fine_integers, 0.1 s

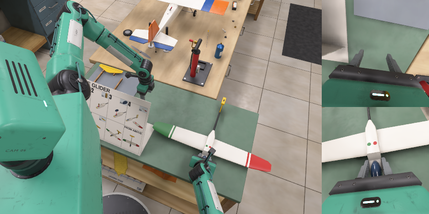R 572 190 21, 39 59 -70, 83 -56 0, 37. L 346 578 82, 0 0 -100, 56 83 0, 70. Base. Camera 275 -209 1065, 11 57 -81, 98 -19 0
57213,18951,2126,-22981,-12227,-9576,3748,34596,57769,8221,-9250,-29992,35,7006,0,0,0

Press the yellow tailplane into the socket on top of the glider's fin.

57221,18948,2170,-22955,-12216,-9617,2570,31022,63311,8228,-9240,-29985,7,6505,1,-1,1
